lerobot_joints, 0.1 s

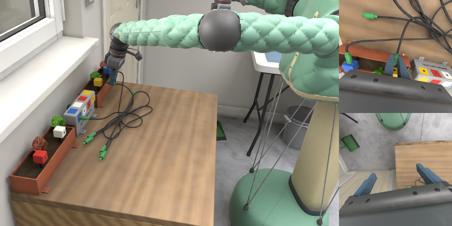R joints 91 41 -75 138 -78 100 -82, 482 -80 302, 0 0 -100, 0 100 0, 110. L joints 98 24 -112 83 92 -66 49, 920 53 100, 17 -2 -99, 18 98 1, 11. Torso joints 634. Camera 778 1307 710, -7 -86 -51, -100 4 8
{"right_j1.pos": 91.3, "right_j2.pos": 41.0, "right_j3.pos": -75.1, "right_j4.pos": 137.8, "right_j5.pos": -78.0, "right_j6.pos": 99.9, "right_j7.pos": -82.1, "right_grip.pos": 100, "left_j1.pos": 97.9, "left_j2.pos": 24.1, "left_j3.pos": -112.1, "left_j4.pos": 82.8, "left_j5.pos": 91.5, "left_j6.pos": -65.7, "left_j7.pos": 48.5, "left_grip.pos": 10, "t1.pos": 633.6}

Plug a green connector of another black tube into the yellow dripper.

{"right_j1.pos": 91.3, "right_j2.pos": 41.0, "right_j3.pos": -75.1, "right_j4.pos": 137.7, "right_j5.pos": -78.0, "right_j6.pos": 99.9, "right_j7.pos": -82.2, "right_grip.pos": 100, "left_j1.pos": 97.9, "left_j2.pos": 24.3, "left_j3.pos": -112.1, "left_j4.pos": 82.7, "left_j5.pos": 91.6, "left_j6.pos": -65.8, "left_j7.pos": 48.2, "left_grip.pos": 0, "t1.pos": 633.6}
